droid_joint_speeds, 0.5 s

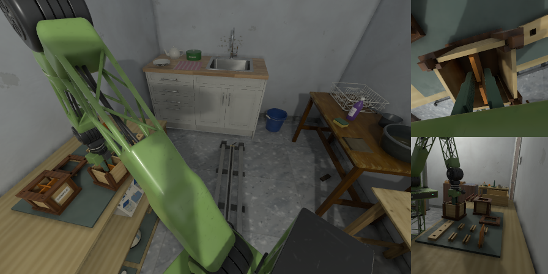R joints -3 38 120 0 22 -19, 736 39 85, 1 0 -100, 39 -92 1, 21. Torso joints 636. Base. Camera -4 132 767, 51 -57 -64, -74 -67 0

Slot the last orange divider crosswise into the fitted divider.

[0.00, -0.08, -0.03, 0.01, 0.11, -0.01, 0.77, 0.000, 0.000, 0.000, 0.000]
